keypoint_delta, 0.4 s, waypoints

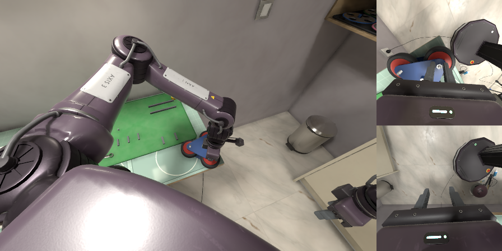R 408 502 55, -1 100 0, -91 0 -42, 50. L 101 620 282, 0 100 0, -25 0 -97, 21. Base. Head 30 54. Camera 1476, 0 81 59, 100 0 0

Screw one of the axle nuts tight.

R500500500 L500501500536499508464499492 B500500500 E500500
